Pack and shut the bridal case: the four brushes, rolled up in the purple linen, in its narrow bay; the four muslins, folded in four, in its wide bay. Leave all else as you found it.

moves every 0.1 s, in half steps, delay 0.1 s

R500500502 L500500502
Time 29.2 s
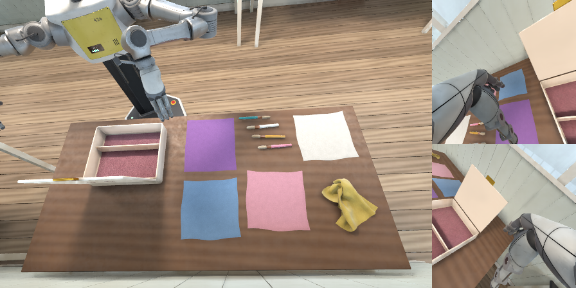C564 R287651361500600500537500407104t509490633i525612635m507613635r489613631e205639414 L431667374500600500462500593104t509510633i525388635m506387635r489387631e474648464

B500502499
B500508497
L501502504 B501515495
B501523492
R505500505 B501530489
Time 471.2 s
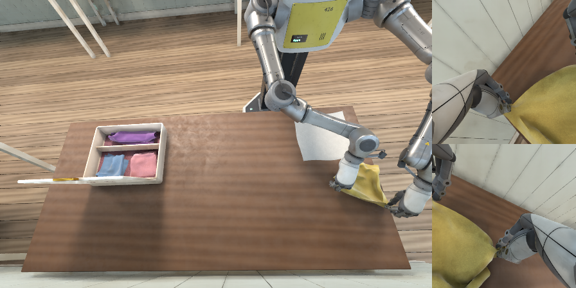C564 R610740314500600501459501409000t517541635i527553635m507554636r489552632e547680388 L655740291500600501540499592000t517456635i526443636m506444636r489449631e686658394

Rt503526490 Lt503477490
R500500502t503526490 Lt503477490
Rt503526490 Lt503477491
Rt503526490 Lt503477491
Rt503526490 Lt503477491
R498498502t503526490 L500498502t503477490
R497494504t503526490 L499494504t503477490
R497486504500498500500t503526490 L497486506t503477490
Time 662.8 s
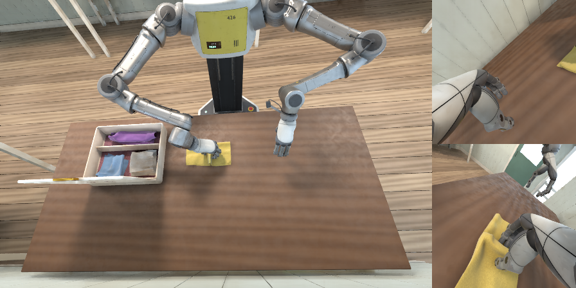C564 R470751360501600500600499502028t514524634i525568636m506569635r488562632e376673403 L550728357500600500515500599053t513484634i525415635m507415636r488414631e630662426

R499508504t501507500i500494500m500495500r500494500
Rt501507500i500493500m500495500r500494499
Rt501507500i500493500m500495500r500494499
Rt501508500i500493500m500495500
Rt501508500i500492499m500495500
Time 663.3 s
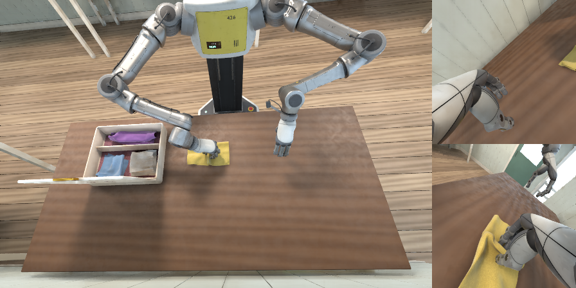C564 R470751361500600500600500502013t515531635i525559636m506561635r488553631e376673403 L550728357500600500515500599053t513484634i525415635m507415636r488414631e630662426

Rt501508499i500493498m500495500
Rt501504499m500495500
Rm500495500
Rt501505499i499500500m500499499
Rt502513497i498497499m500498499
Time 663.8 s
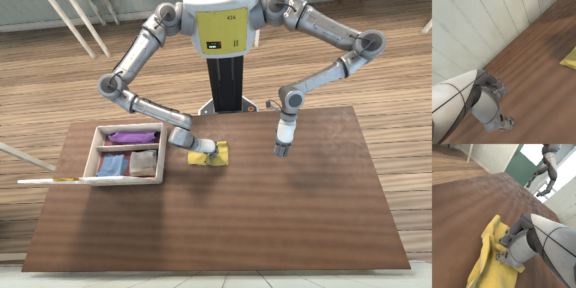C564 R470751361500600500600500502003t516534635i526552635m506554636r488551631e376673403 L550728357500600500515500599053t513484634i525415635m507415636r488414631e630662426

R499506504t502521494i497492497m500497498
Rt503525491i497488495m500495497
R500508502t503525491m499494497
Rt503525491i497488495
Rt503525491m499493497
Rt503525491
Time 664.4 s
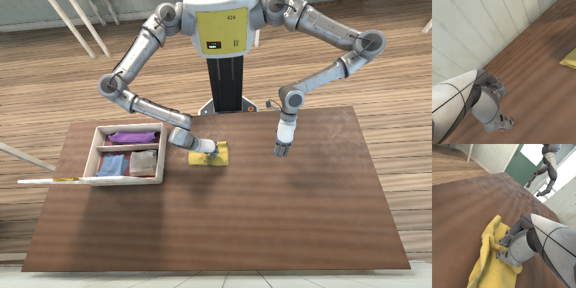C564 R470751361500600500600500502001t516537635i525552635m506556636r488551631e376673403 L550728357500600500515500599053t513484634i525415635m507415636r488414631e630662426

Rt503525491
Rt503525491
R500502502t503526491
Rt503526491
R500500502t503526491m500492497
R499492504t503526491i496488495
R499484504t503526491m499491496
R500480502t503526491
R500478502t503526490i498487494
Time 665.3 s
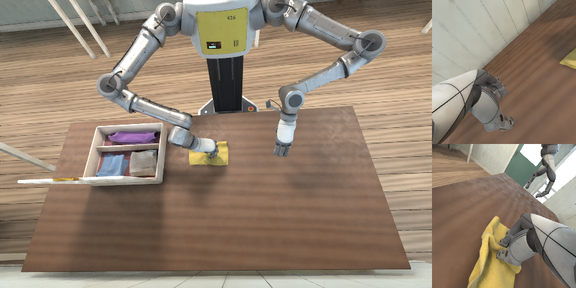C564 R470748361501600500600499502001t516537635i523553635m506555636r488551631e375671403 L550728357500600500515500599053t513484634i525415635m507415636r488414631e630662426

R500480502t503526490
R500480502t503526490m500492496
R499480504t503526490
R499480504500500502500t503526491
R500480502t503526491
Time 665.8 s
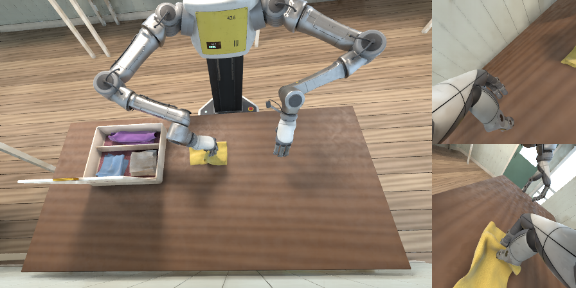C564 R470742361500600500600500502001t516538635i522554635m506555636r488551631e374668403 L550728357500600500515500599053t513484634i525415635m507415636r488414631e630662426

R500484500t503526491
R500490502t503525490
Rt503525490
R500500502t503525490
Rt503525491
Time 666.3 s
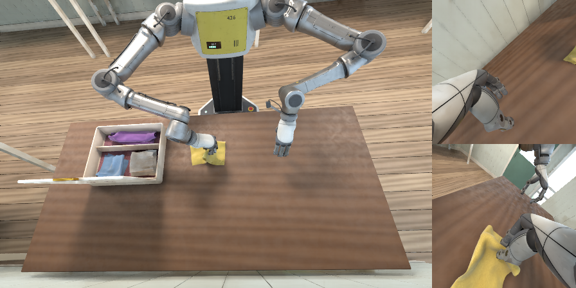C564 R470739361500600500600500502001t516538635i522554635m506555636r488551631e374666403 L550728357500600500515500599053t513484634i525415635m507415636r488414631e630662426

Rt503525491
Rt503525491
R500498502t503525491
R500494502t503526491
R498486502t503526491
R498474502t503525490
R498462500t503525490
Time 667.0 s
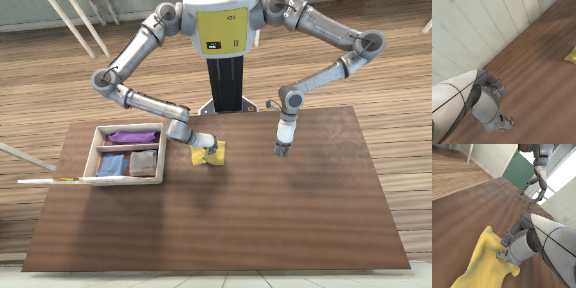C564 R470737361500600500600500502001t516538635i522554635m506555636r488551631e373665403 L550728357500600500515500599053t513484634i525415635m507415636r488414631e630662426

R498452500t503525490
R496446497t503525491e494462499
R492446497t503525491
R485446494t503525491
R477450489t503525491
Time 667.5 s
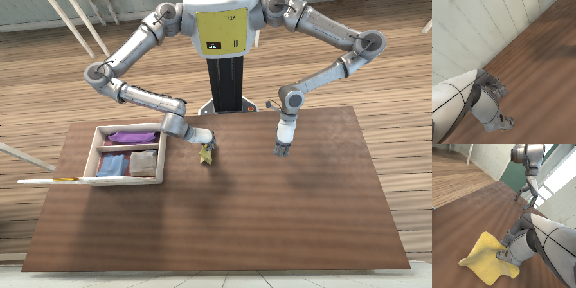C564 R469723360500600500600500502001t516538635i522554635m506555636r488551631e371656403 L550728357500600500515500599053t513484634i525415635m507415636r488414631e630662426

R470456486t503526491
R462462483t503526491
R458466480t503525491
R454472480t503525490
R452478483t503525490i500485494
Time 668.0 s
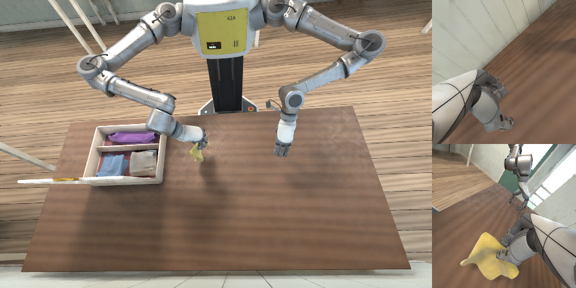C564 R460712356500600500600500502001t516538635i522554635m506555636r488551631e368651406 L550728357500600500515500599053t513484634i525415635m507415636r488414631e630662427

R448482485t503525490
R445486486t503525491e484490516
R443490488t503527490i494488495m500491495e483486518
R445496492t503527490i494490495
R444500494t503527490i495489495
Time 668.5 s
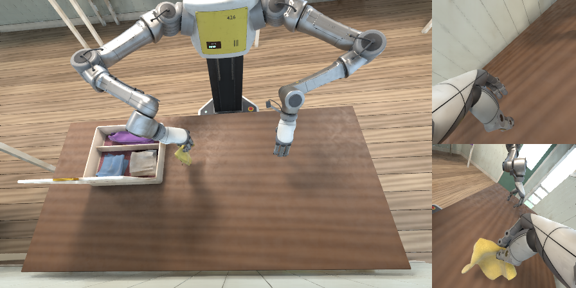C564 R444707351500600500600500502000t516537635i525552635m507555636r488551631e361648413 L550728357500600500515500599053t513484634i525415635m507415636r488414631e630662426

R450500495500500500500t503527490i497487494
R458502496t503526490
R470502498t503526490i494488495
R480500499t503526490
R490500501t503526490
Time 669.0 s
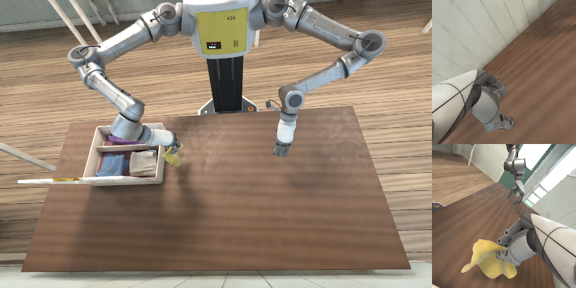C564 R433707349500600500600500502000t516538635i528552635m508556636r488551631e358648416 L550728357500600500515500599053t513484634i525415635m507415636r488414631e630662427

Rt503526490
R500502502t503526490
Rt503526490m498491496
Rt503526490
Rt503526490
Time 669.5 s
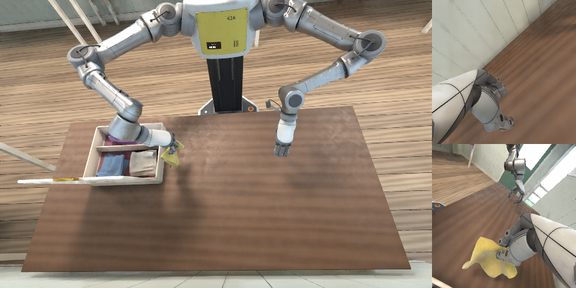C564 R432707349500600500600500502000t516537635i526552635m507556636r488551631e358648417 L550728357500600500515500599053t513484634i525415635m507415636r488414631e630662426

Rt503526491
Rt503526491
Rt503526490
Rt503527490
Rt503527490
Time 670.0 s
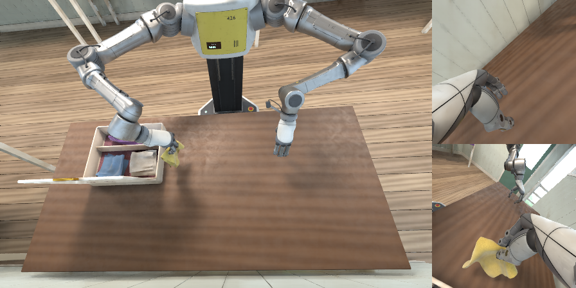C564 R432707349500600500600500502000t516538635i526552635m507556636r488551631e358648417 L550728357500600500515500599053t513484634i525415635m507415636r488414631e630662426

Rt503527490
Rt503527490
Rt503527490
Rt503527490
Rt503527490
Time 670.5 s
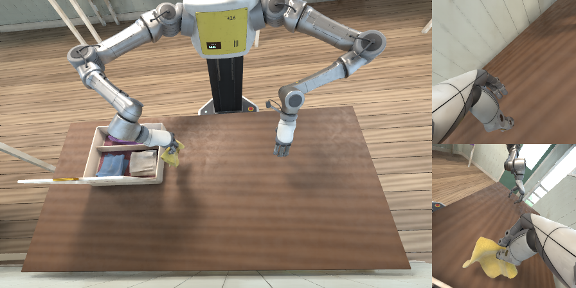C564 R432707349500600500600500502000t516538635i526552635m507556636r488551631e358648417 L550728357500600500515500599053t513484634i525415635m507415636r488414631e630662426

Rt503527490
Rt503527490
Rt503527490
Rt503527490
Rt503527490
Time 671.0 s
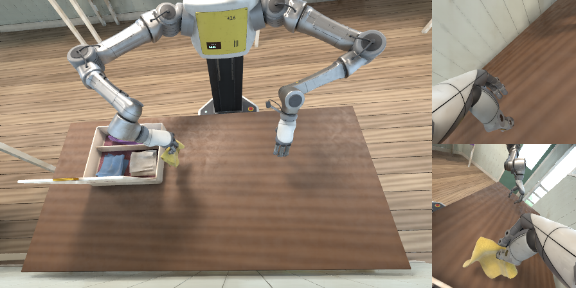C564 R432707349500600500600500502000t516538635i526552635m507556636r488551631e358648417 L550728357500600500515500599053t513484634i525415635m507415636r488414631e630662426

Rt503527490
Rt503527490
Rt503527490
Rt503527490
R498502502t503527490
R492502503t503527490
R484502502t503527490
R476504501500500498500t503527490
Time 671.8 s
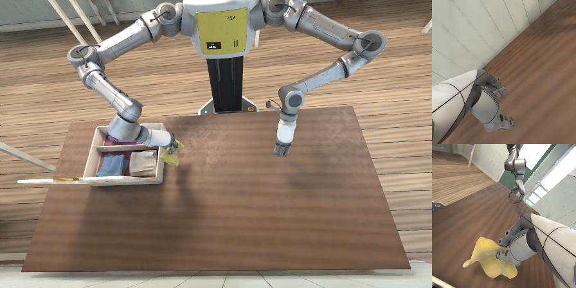C564 R431707349500600500600500502000t516538635i526552635m507556636r488551631e358648417 L550728357500600500515500599053t513484634i525415635m507415636r488414631e630662426

R469506502t503527490
R463506503t503527490
R459506502500500498500t503527490e490494513
R458506500t503527490
R458506500t503527490
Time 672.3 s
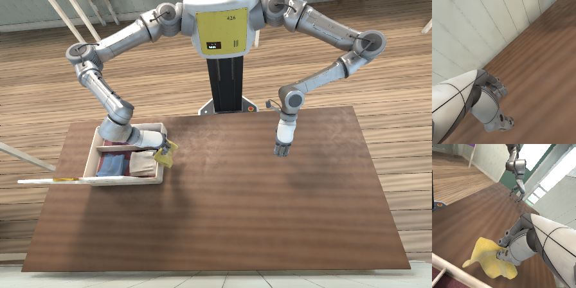C564 R422709349502600500600498502000t516538635i526552635m507556636r488551631e355648421 L550728357500600500515500599053t513484634i525415635m507415636r488414631e630662426

R458508500500502498500t503527490
R457510502t503527490
R459514502500500498500t503527490
R462514501501500496500t503527490
R460518500501500496500t503527490
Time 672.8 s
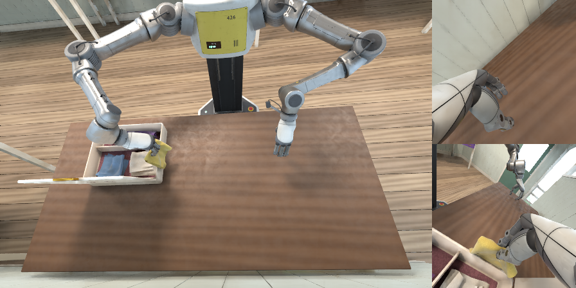C564 R410711349504600500600496502000t516538635i526552635m507556636r488551631e352649425 L549728357500600500515500599053t513484634i525415635m507415636r488414631e630662426

R462520501499500496500t503527490
R464522501499500494500t503527490
R464524501501500492500t503527490
R465528501501500492500t503527490
R465528501499500494500t503527490e500512500
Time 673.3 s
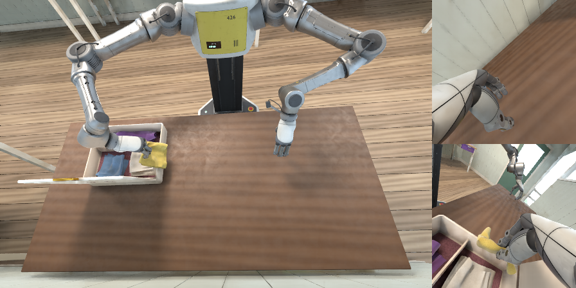C564 R400717349511599501599489502000t516538635i526552635m507556636r488551631e351654427 L549728357500600500515500599053t513484634i525415635m507415636r488414631e630662426

R465528501499500492500t503527490
R467528502501500492500t503527490m499490495
R467530502501500492500t503527490
R467532502501500492500t503527490
R468530500499500492500t503527490
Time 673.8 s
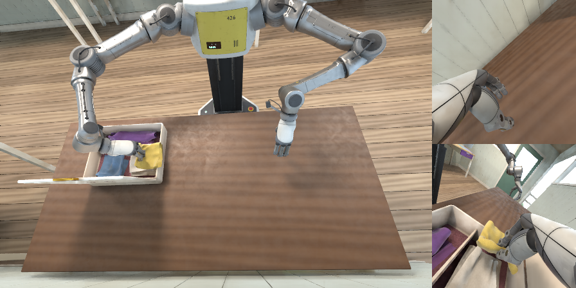C564 R391724349518598501598482502000t516538635i526552635m507556636r488551631e351658427 L549728357500600500515500599053t513484634i525415635m507415636r488414631e630662426

R469530502499500492500t503527490
R469530502501500492500t503527490
R469532502501500492500t503527490
R470532500499500492500t503527490
R469532502499500492500t503527490
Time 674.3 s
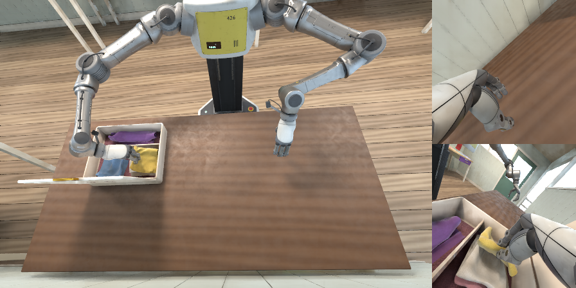C564 R382733349527596501596473502000t516538635i526552635m507556637r488551631e354667425 L549728357500600500515500599053t513484634i525415635m507415636r488414631e630662426

R472530500501500492500t503527490
R476526501501500494500t503527490
R482520501501500496500t503527490
R488514502t503527490
R494508501500500500500t503527490
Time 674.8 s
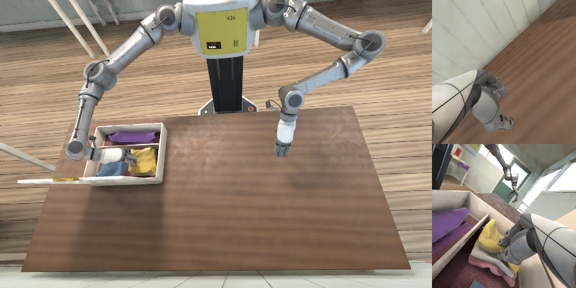C564 R376740349534594501594466502000t516538635i526552635m507556636r488551631e358673420 L549728357500600500515500599053t513484634i525415635m507415636r488414631e630662426

R498504502t503527490
Rt503527490
Rt503527490
R502500502t503527490
Rt503527490
Rt503527490
Rt503527490e503496496
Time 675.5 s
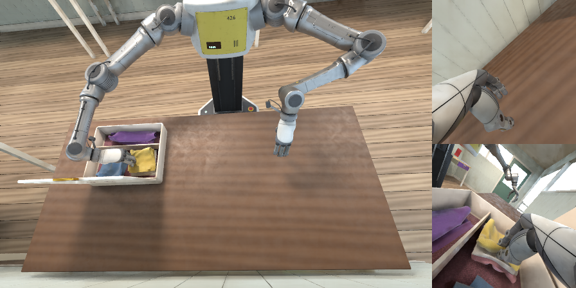C564 R375741348534594501594466502000t516538635i526552635m507556636r488551631e358673420 L549728357500600500515500599053t513484634i525415635m507415636r488414631e630662426

R502500502498500498500t503527490
Rt503527490
Rt503527490
Rt503527490
Rt503527490
Rt503524491i495490495m499492496r500501500
R498498502t502516495i497497498m499497497r500505501
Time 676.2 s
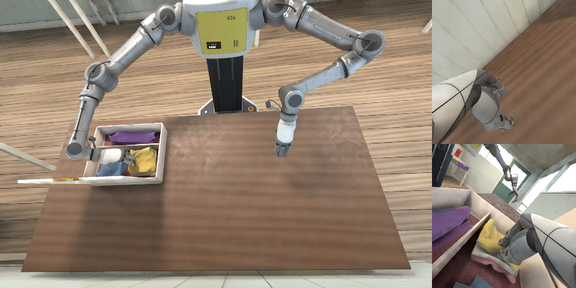C564 R375741348535594501594465502000t516538635i526552635m507556636r488551631e358673420 L549728357500600500515500599053t513484634i525415635m507415636r488414631e630662426

R496496501t501508498i499504500m499501498r500507500
R496496501t500501499i501511501m499506499r500508500
R496498501t500502499i500505499m500503499
R496498501t500498500i499506499m500506500r500506500
R496496501500500502500i500501499m500502500r500503500
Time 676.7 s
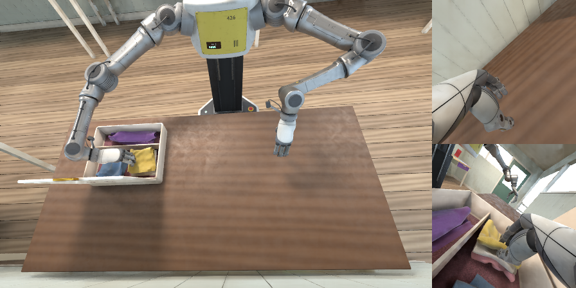C564 R374740348535594501594465502005t517540634i525562635m507561635r488561631e359672419 L549728357500600500515500599053t513484634i525415635m507415636r488414631e630662426

R498494502t499495500i500504500m500505500r500505500
R500490502499500504500m500502500
R500482502501500506500t499494500i500505501m500505500r500506500
R499474504501502508500t500498500i500502500m500502500r500502500
R497466504501506510500t499496500i500504500m500505500r500505500
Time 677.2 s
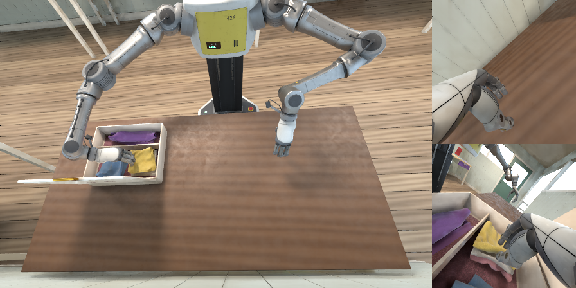C564 R373736348530595501595470501017t516534634i525567635m506567635r488568631e356669422 L549728356500600500515500599053t513484634i525415635m507415636r488414631e630662426

R495464505500510512500t500498500i500502500m500502500r500502500
R491464507500518512500t499495500i500505500m500505500r500505500e469454536
R489466509502524512500t500498500i500502500m500502500r500502500
R489470509502526512500t499495500i500505500m500505500r500505500
R489476507500526512500t500498500i500502500m500502500r500502500
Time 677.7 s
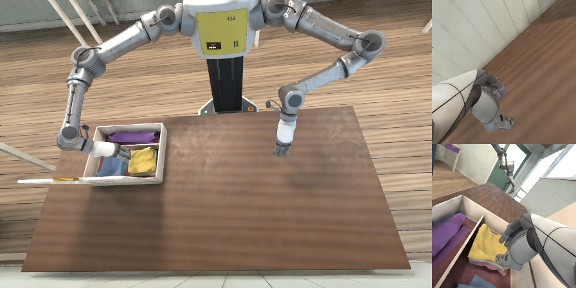C564 R370727349518598499597482484026t515530634i525572635m507572635r488573631e348657432 L550728357500600500515500599053t513484634i525415635m507415636r488414631e630662427

R487480508501528510500t499495500i500504500m500504500r500504500
R487484508501528508500t500498500i500502500m500502500r500501500
R487486508501528508500t499497500i500503500m500503500r500503500
R487490508501528506500
R485492508501528504500t500498500i500502500m500502500r500502500
